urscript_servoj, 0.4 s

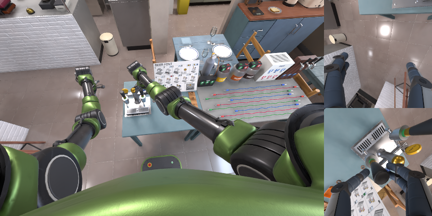R joints -30 51 31 -11 -102 -28, 646 98 1043, 16 24 -96, 52 80 29, 37, tips 0 -28 146, 12 26 146, -12 27 147. L joints 18 36 57 -13 -103 -16, 688 443 1044, 45 16 -88, -89 4 -45, 126, tips 0 75 145, 12 -74 147, -12 -74 147. Torso joints 831. Base. Head -6 63. Camera 99 -4 1816, 45 -5 -89, -10 -99 0
servoj([-0.5185, 0.8870, 0.5428, -0.1916, -1.7869, -0.4837]) # right
rq_move(180) # right
set_thumb([0.000, -0.028, 0.146]) # right
set_index([0.012, 0.026, 0.146]) # right
set_middle([-0.012, 0.027, 0.147]) # right
servoj([0.3091, 0.6295, 1.0012, -0.2205, -1.8003, -0.2828]) # left
rq_move(0) # left
set_thumb([0.000, 0.075, 0.145]) # left
set_index([0.012, -0.074, 0.147]) # left
set_middle([-0.012, -0.074, 0.147]) # left
set_torso([0.831])
set_base([0.000, 0.000, 0.0000])
set_head([-0.1012, 1.0998])

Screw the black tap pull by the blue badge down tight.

servoj([-0.5237, 0.8652, 0.5873, -0.4200, -1.4667, -1.4873]) # right
set_index([0.012, 0.027, 0.146]) # right
servoj([0.3092, 0.6298, 1.0004, -0.2204, -1.8000, -0.2828]) # left
set_head([-0.1039, 1.0998])
